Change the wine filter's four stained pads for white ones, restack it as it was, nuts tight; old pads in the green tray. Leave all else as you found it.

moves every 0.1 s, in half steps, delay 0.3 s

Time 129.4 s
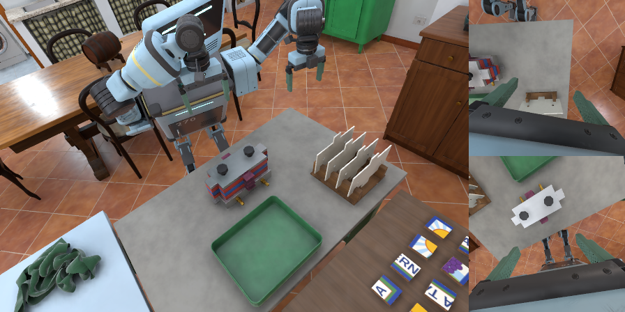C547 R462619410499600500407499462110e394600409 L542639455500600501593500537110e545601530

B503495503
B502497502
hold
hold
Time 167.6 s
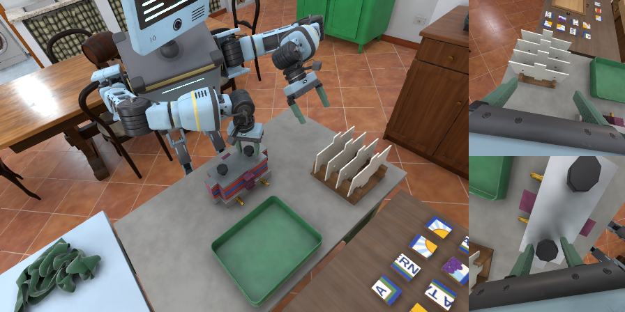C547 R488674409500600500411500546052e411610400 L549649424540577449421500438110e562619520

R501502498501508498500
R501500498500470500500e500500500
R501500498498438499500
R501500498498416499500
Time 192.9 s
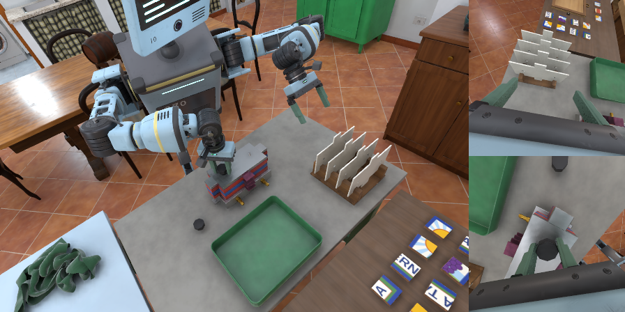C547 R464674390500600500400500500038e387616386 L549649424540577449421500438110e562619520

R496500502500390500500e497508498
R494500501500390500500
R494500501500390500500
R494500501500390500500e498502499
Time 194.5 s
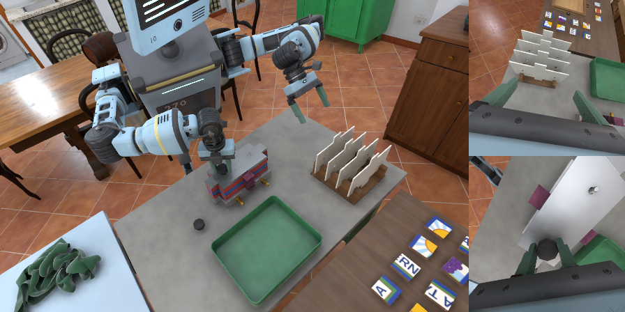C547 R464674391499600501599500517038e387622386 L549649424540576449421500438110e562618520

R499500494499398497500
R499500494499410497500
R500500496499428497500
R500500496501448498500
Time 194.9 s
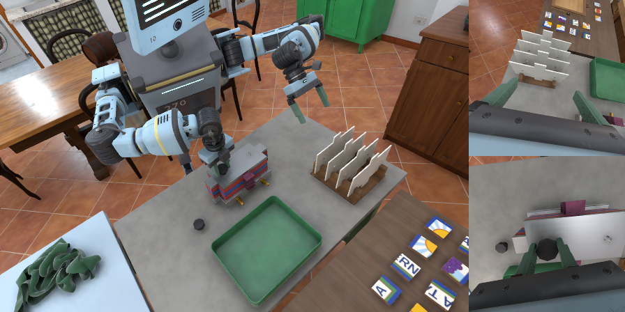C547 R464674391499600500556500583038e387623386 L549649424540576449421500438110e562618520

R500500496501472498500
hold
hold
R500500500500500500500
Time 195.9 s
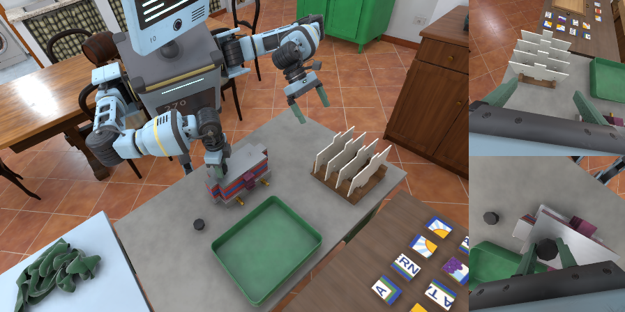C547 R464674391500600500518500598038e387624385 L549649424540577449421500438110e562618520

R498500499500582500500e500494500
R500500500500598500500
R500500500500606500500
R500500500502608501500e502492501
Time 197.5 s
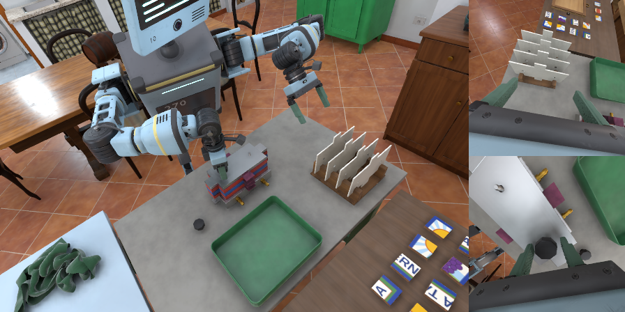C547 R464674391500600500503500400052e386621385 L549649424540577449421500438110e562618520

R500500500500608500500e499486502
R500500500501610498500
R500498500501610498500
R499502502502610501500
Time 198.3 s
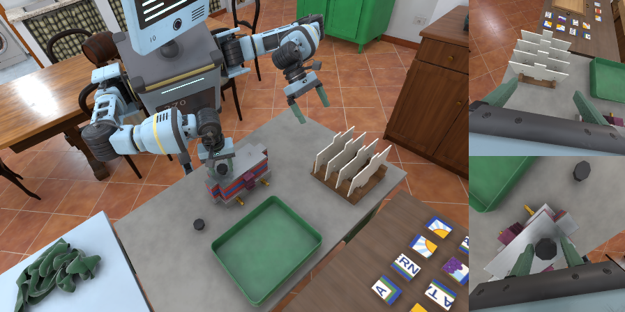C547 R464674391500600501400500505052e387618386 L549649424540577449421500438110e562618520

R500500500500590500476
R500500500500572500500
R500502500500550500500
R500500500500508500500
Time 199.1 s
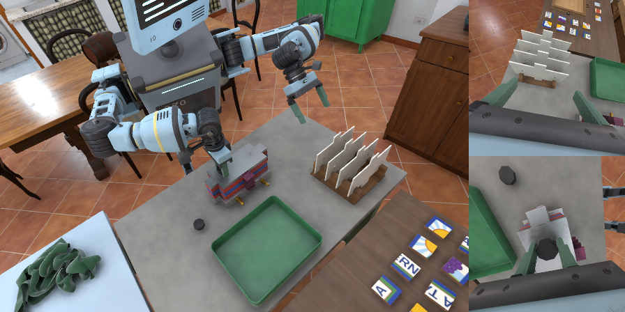C547 R464674391500600500439500579038e386616386 L549649424540577449421500438110e561618520

R500500500500394500500e497510498
R499500502500392500500
R497500501500392500500e498504499
R497500501498392499500
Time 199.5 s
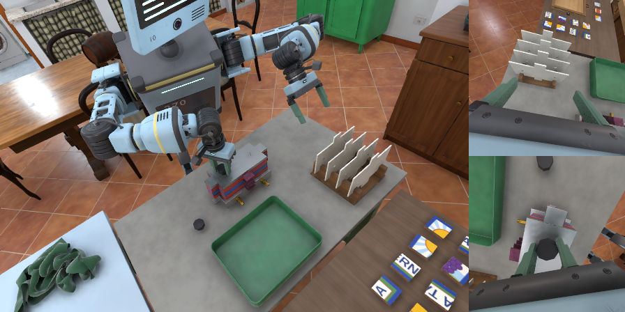C547 R464674391500600500402500520038e387617386 L549649424540577449421500438110e562618520

R497500501498390499500
R497500501500390500500
R496500500500390500500e498502499
R496500500500390500500
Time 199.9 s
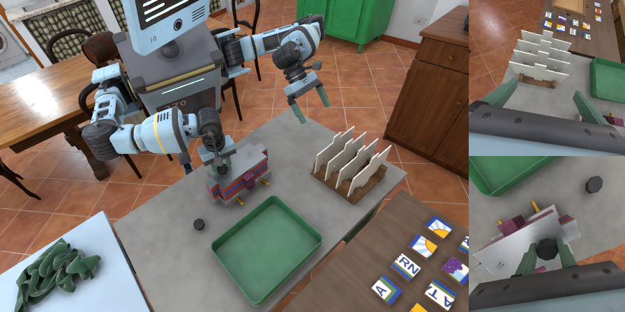C547 R464674391500600500419500442038e387619386 L549649424540577449421500438110e562618520

R496500500499392502500
R494500499499390502500
R494500499499390502500e500500500
R495500497497390501500
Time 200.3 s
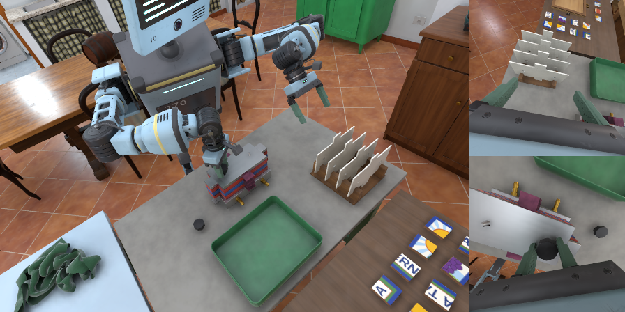C547 R465674391501600500487500401038e387621386 L549649424540577449421500438110e562618520

R495500497497390501500
R495500497497392501500
R496500495497392501500e496498500
R496500495498390499500
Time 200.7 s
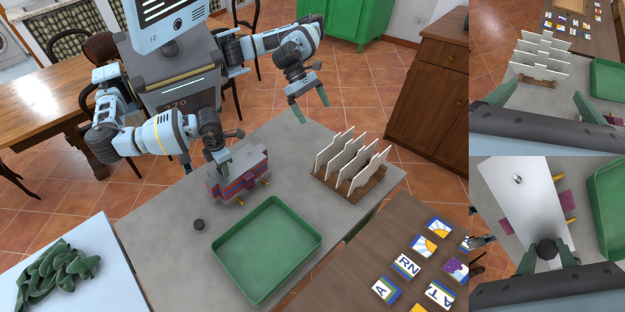C547 R465674391500600501565501424038e387622386 L549649424540577449421500438110e561618520

R496500495497390498500
R496500495497392498500
R497500493498392499500e494500499
R499500494499390497500
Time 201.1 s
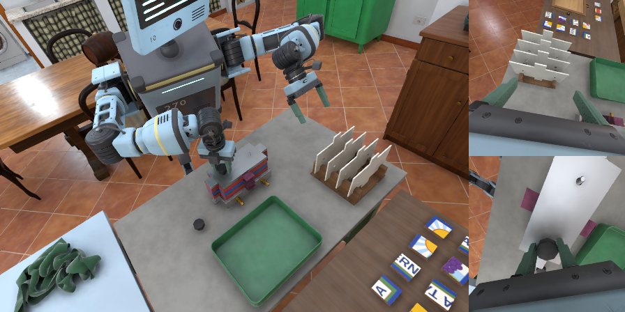C547 R464674391499600501600501496038e387623386 L549649424540577449421500438110e561618520

R499500494499392497500
R499500494499400497500e494502499
R499500494499410497500
R500500496499428497500
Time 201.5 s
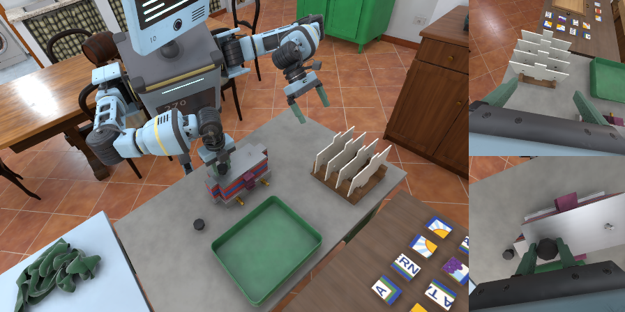C547 R464674391499600500570500571038e387624386 L549649424540576449421500438110e562618520

R500500496501448498500
R499500497501472498500
hold
hold
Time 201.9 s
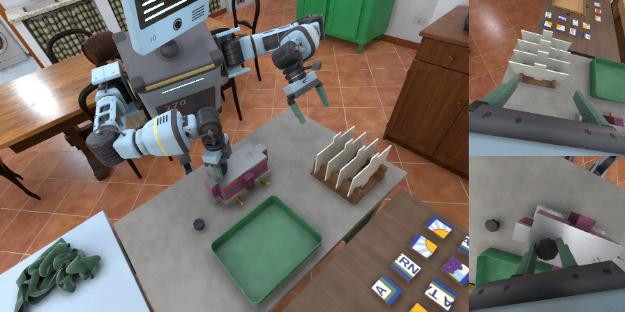C547 R464674391500600500523500597038e387624385 L549649424540576449421500438110e562618520

R499500497500520500514
R499500497500542500500e500494500
R501500498501566498500
R500500500501584498500
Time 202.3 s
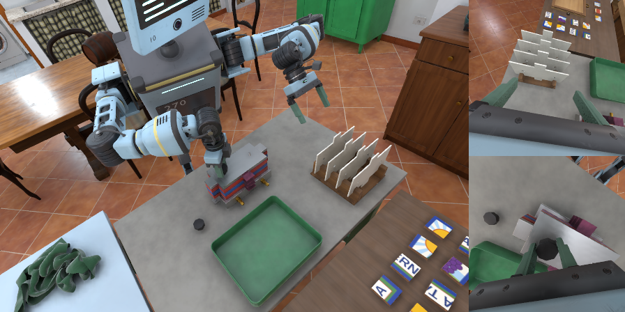C547 R464674391500600500524500597045e387624385 L549649424540576449421500438110e562618520

R500500500501596498500e500494500
R500500500500604500500
R500500500502608501500
R500500500502610501500e500498500
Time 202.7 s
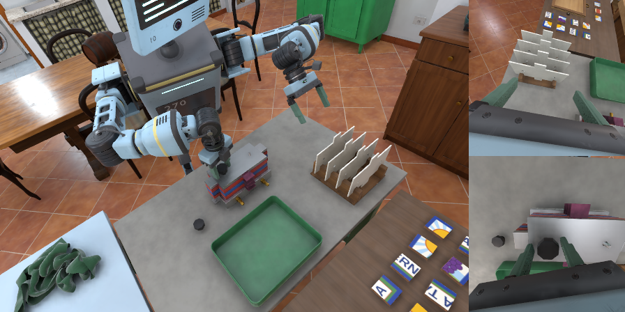C547 R464674391500600500574500567052e386624385 L549649424540576449421500438110e562618520

R500500500500610500500
R500500500500610500500e502490501
R500500500500610500500
R500500500500608500500
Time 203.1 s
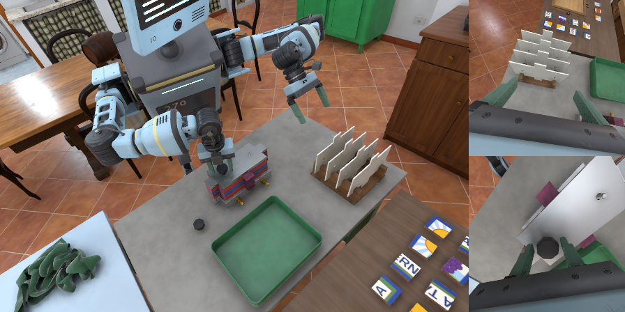C547 R464674391500600500600500491052e387623385 L549649424540577449421500438110e562619520

R500502500501608498500e500494500
R500500500501610498500
R500498500502610501500
R500500500502610501500
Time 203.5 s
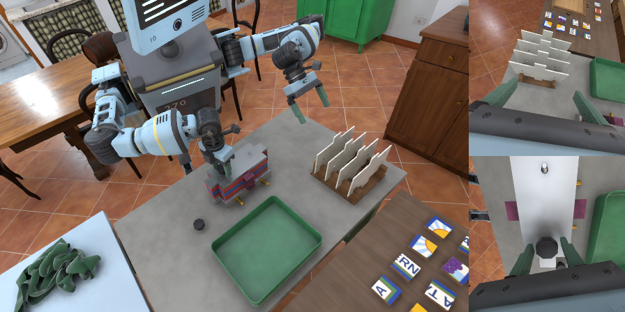C547 R464674391500600500561500421052e386621385 L549649424540577449421500438110e562618520

R502500501500608500500e502492501
R500500500500608500500
R500498500500610500500e497492501
R500500500501610498500
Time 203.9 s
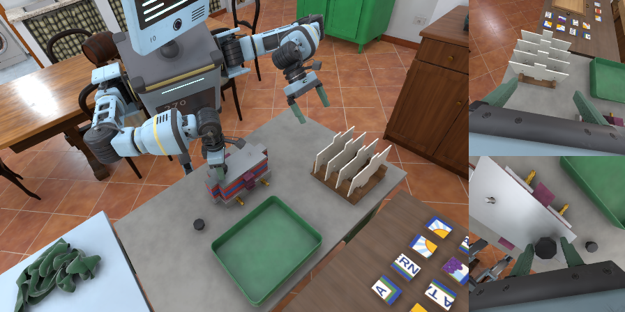C547 R464674391500600500483500402052e387621386 L549649424540577449421500438110e562618520

R500500500501608498500e497488501
R500500500502608501500
R500500500502610501500
R500502500500610500500e497494501
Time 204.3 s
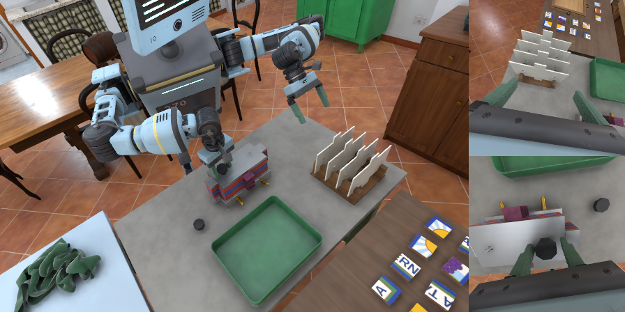C547 R464674391500600500416500446052e386619386 L549649424540577449421500438110e562618520

R500500500500610500500
R500498500501608498500e497490501
R500500500501602498500
R500500500500590500476
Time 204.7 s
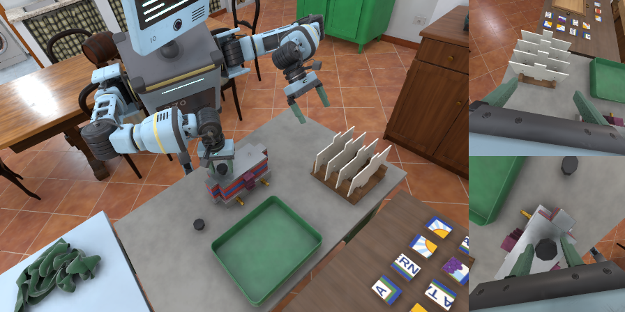C547 R464674391500600500403500526052e387617386 L549649424540576449421500438110e562618520

R500500500502572501500e499490502
R500500500500548500500
R500500500500508500500
R500500500500470500500
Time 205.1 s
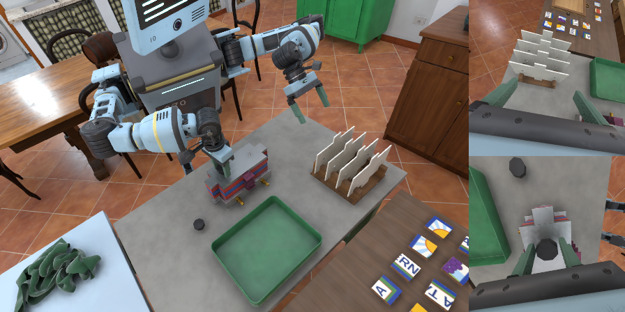C547 R464674391500600500440500580039e386615386 L549649424540577449421500438110e562618520

R500498500500438500500
R500498500500416500500
R500498500500402500500e500502500
R500498500500394500500
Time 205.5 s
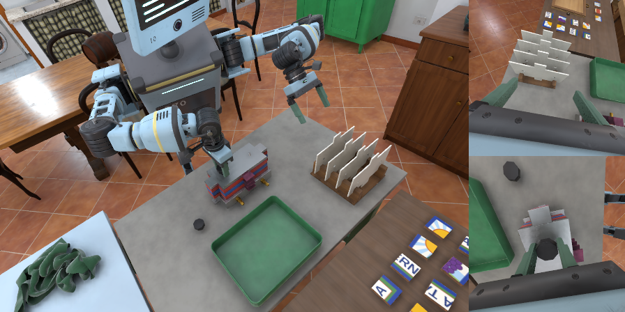C547 R464674391500600500428500570038e386616386 L549649424540577449421500438110e562619520

R499498502498392499500
R497498501498392499500
R497498501498390499500e497506498
R497498501500390500500
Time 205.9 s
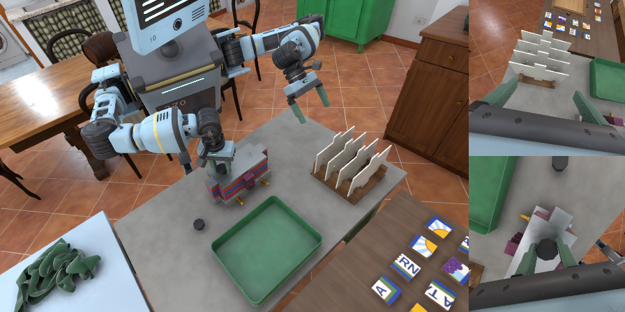C547 R464674391500600500400500500038e387618386 L549649424540577449421500438110e562618520

R497496501500390500500e498504499
R496496500500390500500
R496496500500390500500e498504499
R496496500500390500500
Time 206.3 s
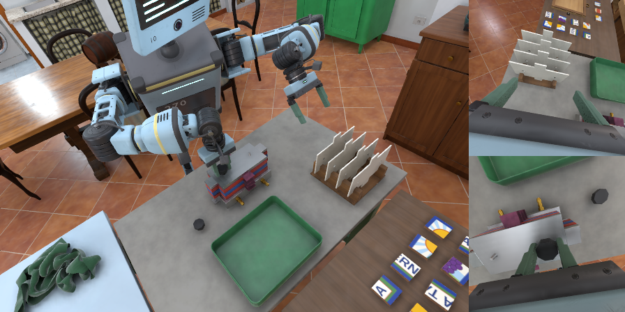C547 R465674391500600500432500426038e387620386 L549649424540577449421500438110e562619520

R494496499498390499500e498502499
R494496499497392501500
R495496497497392501500
R495496497497392501500e500498500
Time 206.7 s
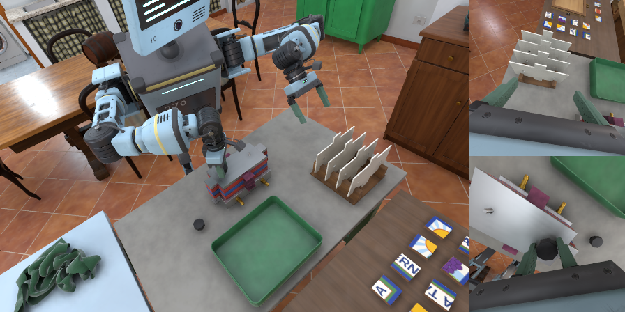C547 R465674391501600501509501400038e387621386 L549649424540577449421500438110e562618520

R495494497497390501500
R496494495497390501500
R496494495497390498500
R496494495497392498500e494496499
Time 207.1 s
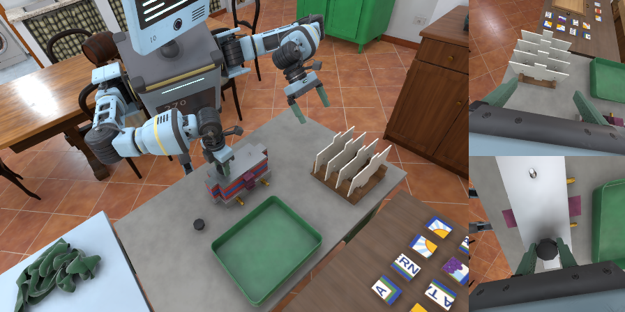C547 R464674391500600501579501439038e387622386 L549649424540577449421500438110e561618520

R496494495497392498500
R497494493497392498500
R499494494498390499500
R499494494499392497500e494498499
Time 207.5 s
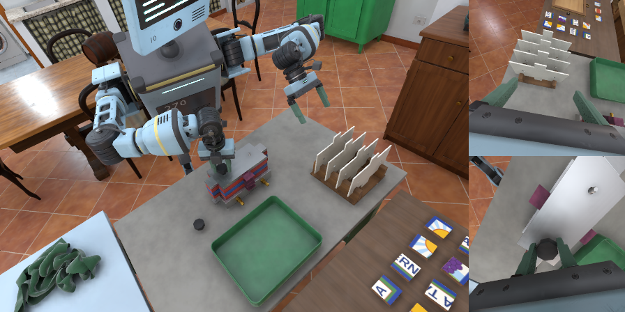C547 R464674391499600501599500517038e387623386 L549649424540577449421500438110e562618520

R499492494499400497500
R499492494499410497500
R500492496499426497500
R499492497499448497500
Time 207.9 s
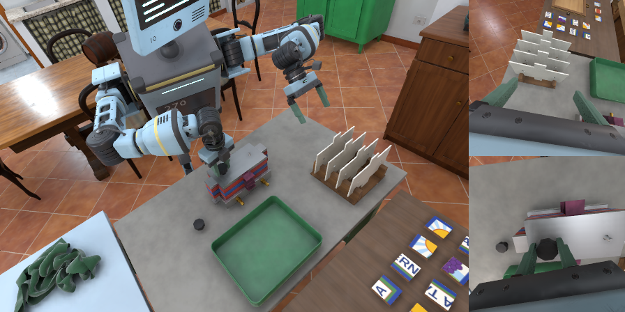C547 R464674391499600500556500583038e387624385 L549649424540577449421500438110e562619520

R499492497501472498500e496494500
Re497490501
hold
hold
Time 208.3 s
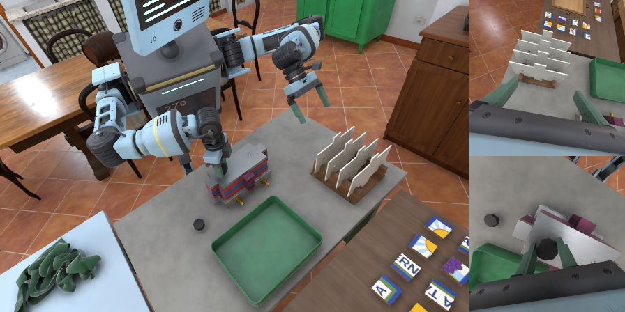C547 R464674391500600500518500598038e387624385 L549649424540577449421500438110e562618520

R500500500500500500500
hold
hold
hold
R499496497500522500514
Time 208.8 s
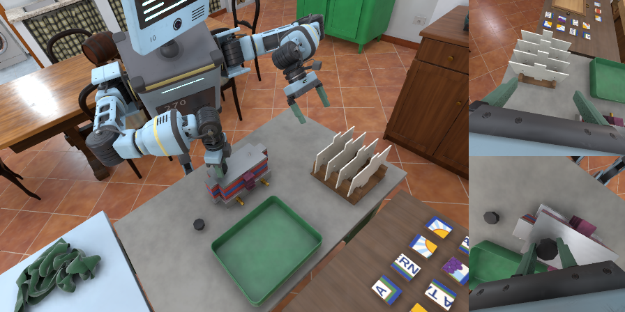C547 R464674391500600500517500598038e387624385 L549649424540577449421500438110e561618520

R499494497500544500500
R499494497500564500500
R499494497501582498500e496490500
R499494497501598498500
R499494497500606500500
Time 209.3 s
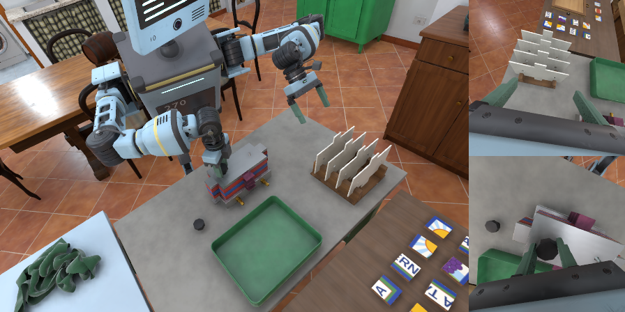C547 R464674391500600500545500590038e387624385 L549649424540577449421500438110e562618520

R500500500502608501500
R502502501500608500500e502494501
R500502500500608500500
R500500500501608498500
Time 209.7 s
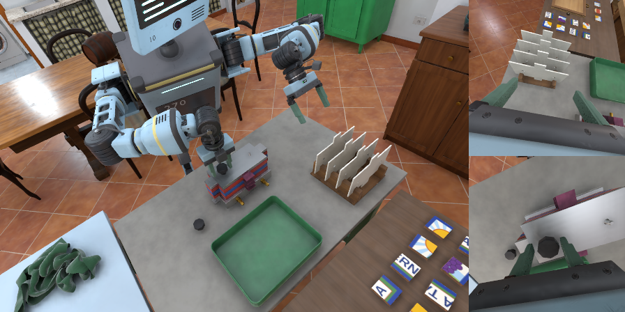C547 R464673391500600500594500533052e387623385 L549649424540577449421500438110e561618520

R500502500503608499500e500494500
R500500500502608501500
R500498500500608500500
R500500500500608500500
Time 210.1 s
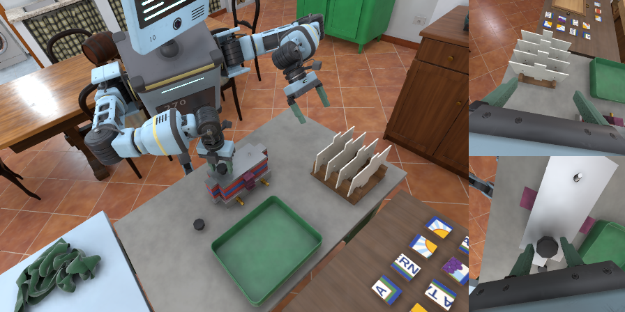C547 R464673391500600501589500454052e386622385 L549649424540577449421500438110e561618520

R500502500500608500500e502492501
R500502500500608500500
R500500500500608500500
R500500500503610499500e500496500
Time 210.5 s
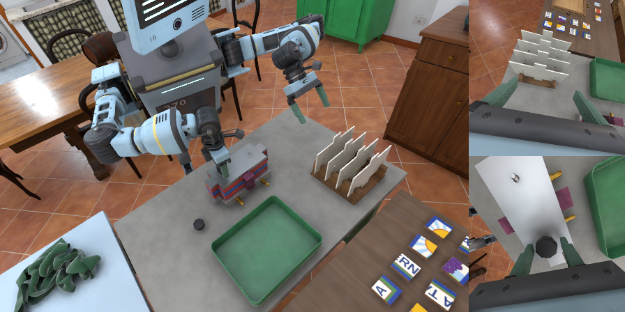C547 R464673391500600500527500404052e386621386 L549649424540577449421500438110e561618520

R500500500503608499500
R500500500500608500500
R500500500500608500500e497492501
R500502500500606500500
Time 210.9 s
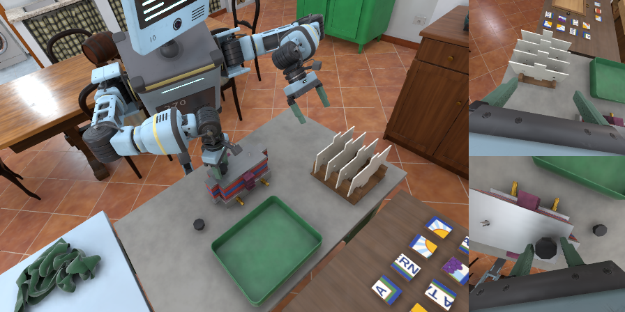C547 R464673391500600501448501414052e386620386 L549649424540577449421500438110e562618520

R500502500502602501500e499488502
R500500500502592501476
R500498500500572500500
R500500500500548500500
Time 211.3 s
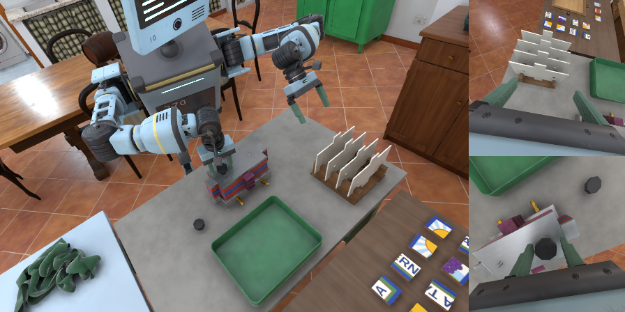C547 R464674391500600500403500477052e387618386 L549649424540577449421500438110e562618520

R497500501500508500500
R498500499500470500500
R498500499500438500500
R497500501498416499500e498502499
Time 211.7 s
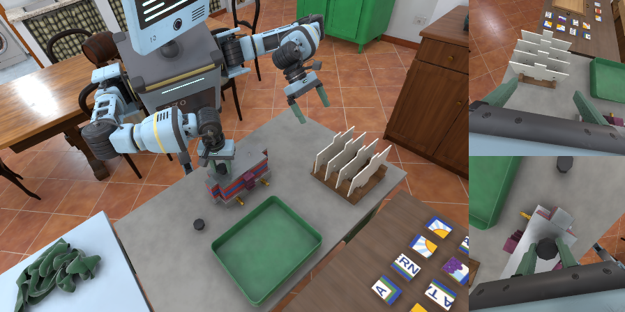C547 R464674391500600500401500512038e387618386 L549649424540577449421500438110e562618520

R497500501500402500500
R497498501500394500500
R496498500500392500500e498504499
R496498500500390500500
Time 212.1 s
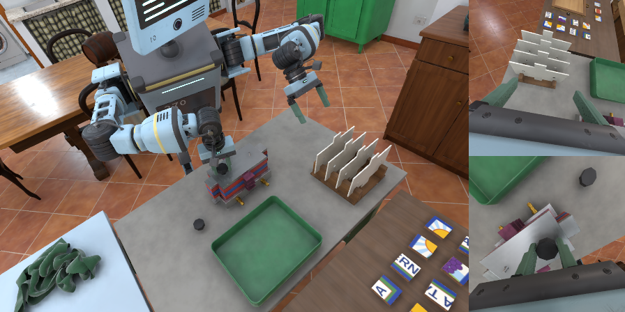C547 R464673391500600500410500456038e387619386 L549649424540577449421500438110e562618520

R496498500500390500500
R496498500500390500500e498504499
R497498498500392500500
R497498498497390501500
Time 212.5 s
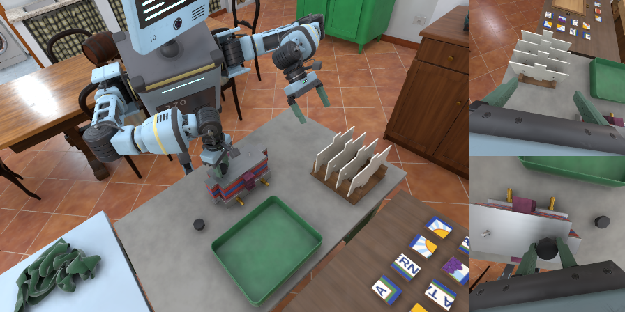C547 R464673391500600500471501404038e387621386 L549649424540577449421500438110e562618520

R495496497497390501500e498502499
R495496497498390499500
R495496497498392499500e498500499
R495496497497390501500
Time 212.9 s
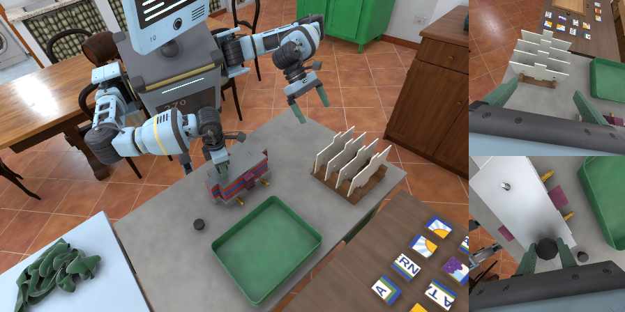C547 R464673391500600501550501413038e387622386 L549649424540577449421500438110e561618520

R496496495496390500500
R496496495498392499500e496498500
R498494496498390499500
R498494496497390498500
